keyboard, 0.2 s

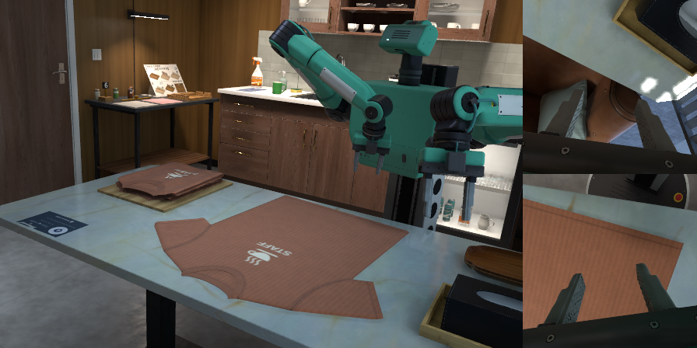R 361 375 1406, 3 96 27, 98 3 -20, 60. L 375 297 821, -4 95 -32, 99 -2 -16, 60. Base. Camera 1338, 2 28 96, 100 -6 0

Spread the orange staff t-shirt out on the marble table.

R> d35 f17 s21 i1 q3 l1 L> d12 f17 s28 k1 q2 j1
